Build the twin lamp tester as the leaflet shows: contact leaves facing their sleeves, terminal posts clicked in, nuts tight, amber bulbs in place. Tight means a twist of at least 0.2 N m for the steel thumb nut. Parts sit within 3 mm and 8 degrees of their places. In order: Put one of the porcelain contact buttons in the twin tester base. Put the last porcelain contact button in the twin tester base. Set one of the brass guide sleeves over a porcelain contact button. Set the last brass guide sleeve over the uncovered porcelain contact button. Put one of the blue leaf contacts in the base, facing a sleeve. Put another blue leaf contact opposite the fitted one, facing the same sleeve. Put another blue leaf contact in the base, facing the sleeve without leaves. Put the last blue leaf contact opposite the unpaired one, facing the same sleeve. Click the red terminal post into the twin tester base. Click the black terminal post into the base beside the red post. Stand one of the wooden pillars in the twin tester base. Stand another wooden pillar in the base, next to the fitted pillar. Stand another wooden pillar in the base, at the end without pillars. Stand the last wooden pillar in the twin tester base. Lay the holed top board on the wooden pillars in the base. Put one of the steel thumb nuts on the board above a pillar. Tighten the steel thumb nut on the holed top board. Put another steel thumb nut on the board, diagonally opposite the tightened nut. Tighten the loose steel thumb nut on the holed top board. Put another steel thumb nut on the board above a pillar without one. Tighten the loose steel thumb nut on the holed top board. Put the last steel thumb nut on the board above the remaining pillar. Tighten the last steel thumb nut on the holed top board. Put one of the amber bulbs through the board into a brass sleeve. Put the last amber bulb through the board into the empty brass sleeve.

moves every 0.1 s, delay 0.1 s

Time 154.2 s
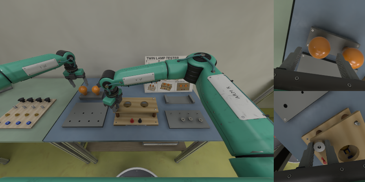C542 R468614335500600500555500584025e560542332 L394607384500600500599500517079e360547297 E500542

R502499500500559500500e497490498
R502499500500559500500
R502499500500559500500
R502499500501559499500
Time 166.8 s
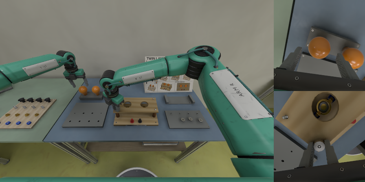C542 R468614336500600500574500433025e558536331 L394608384500600500599500517079e360547297 E500542

R502499500500558500500
R502499500500559499500e493487496
R502499500500559499500
R502499499500558499500
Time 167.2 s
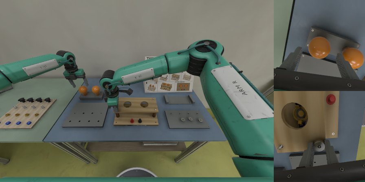C542 R468614336500600500491500400025e556529329 L394608384500600500599500517079e360547297 E500542

R502499499501558499500
R502499499501558499500e491484494
R502499499500558499500
R502499499500558499500
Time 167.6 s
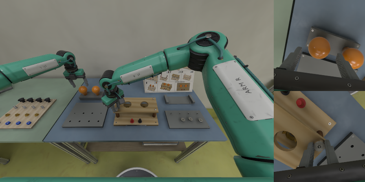C542 R468614336500600500421500439025e554523327 L394608384500600500599500517079e360547297 E500542

R502499499500558499500e489483492
R502499499501555499500
R501499500501536499500
hold
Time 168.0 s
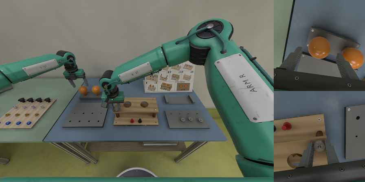C542 R468614336500600500400500504026e551518324 L394608384500600500599500517079e360547297 E500542

hold
hold
R502499499500522500500
R502499499500544500500
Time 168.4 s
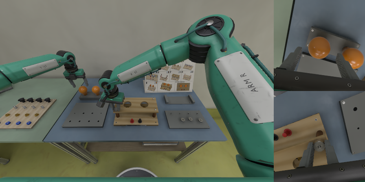C542 R468614336500600500401500516025e550517324 L394608384500600500599500517079e360547297 E500542

R502499499500554500500
R501499498500552499500
R501499498500534499500
hold
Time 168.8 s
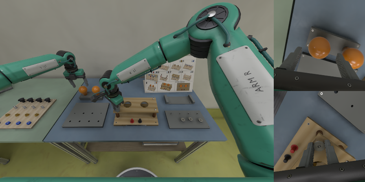C542 R468614336500600500433500574025e546511320 L394608384500600500599500517079e360547297 E500542

hold
hold
R502499499500500500510
hold
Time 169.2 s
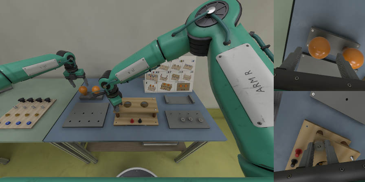C542 R468614336500600500442500581025e545510319 L394608384500600500599500517079e360547297 E500542

hold
hold
R501494499500499500500
R501484499500496500500
R511477498500487500500
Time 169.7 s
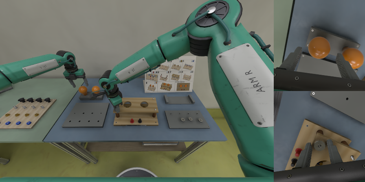C542 R468613336500600500441500581035e546509319 L394608384500600500599500517079e360547297 E500542

R528477497500473500500
R543485497500464501500
R552494496500463501500
R556500496500464500500
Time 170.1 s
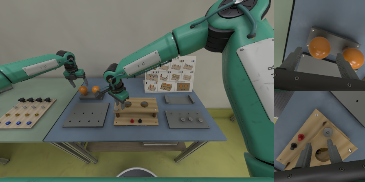C542 R480605335500600500414499552035e565507319 L394608384500600500599500517079e360547297 E500542

R556502495500464500500
R556502495500464500500e555508494
R556502495500465500500
R556501496500465500500
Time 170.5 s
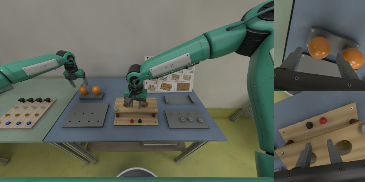C542 R503606333499600500400499503035e589510317 L394608384500600500599500517079e360547297 E500542

R556502496500465500500
R556502496500465499500
R556502495500464499500e552515478
R555502495500464500500e551515473
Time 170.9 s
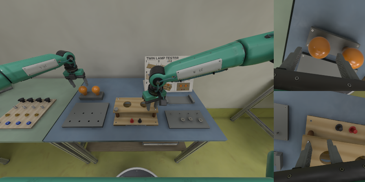C542 R526607332500600500411500454035e612516309 L394607384500600500599500517079e360547297 E500542

R555502495500465500500e550517470
R556502496500465500500e549519466
R556502496500464499500
R555506496500462499503
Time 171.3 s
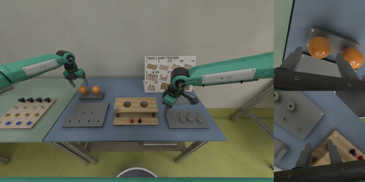C542 R549608330499600500446500416035e633524294 L394607384500600500599500517079e360547297 E500542

R552512495500460500500
R544523496500458500500e532537471
R533535497500457499500
R520538498500463499500
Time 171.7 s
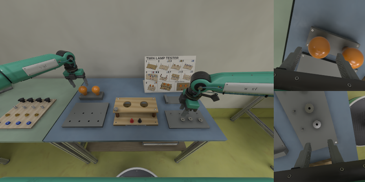C542 R569615329499600500501500400038e647537282 L394607384500600500599500517079e360547297 E500542

R509531499500475500500e504521501
R503519499501486500500e501518503
R501508499e500510502
R500501499e499503502
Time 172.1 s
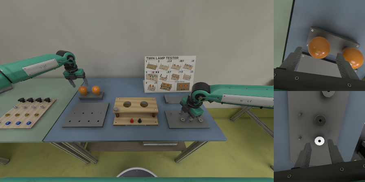C542 R573627329500600500533500406038e648544281 L394607384500600500599500517079e360547297 E500542

hold
hold
R499501499500497500500
R499503499500494500500
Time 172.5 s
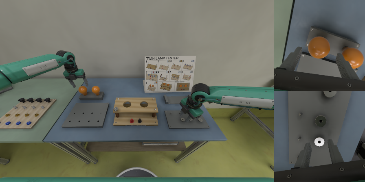C542 R573627329500600501533501406038e648544281 L394608384500600500599500517079e360547297 E500542

R500506499500491500500
R500508499500489500500
R500511499
R500512499500497500500
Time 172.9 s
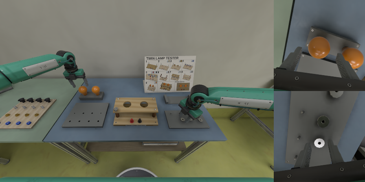C542 R572629329500600500544500410038e648545282 L394608384500600500599500517079e360547297 E500542

R500508499
hold
R500500499
R500500499500500500470
